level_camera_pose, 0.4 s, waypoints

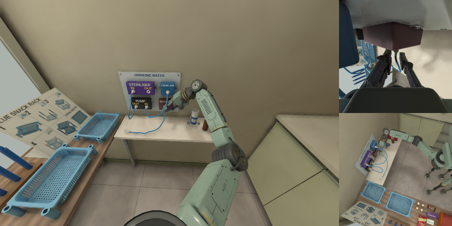R -16 442 607, -70 70 16, 71 71 0, 20. Base. Head -16 38. Camera 564, 0 62 79, 100 0 0
R496610402430570516571571500020 B500500500 E500500

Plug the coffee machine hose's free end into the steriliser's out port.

R502607393434573518574567506020 E503500
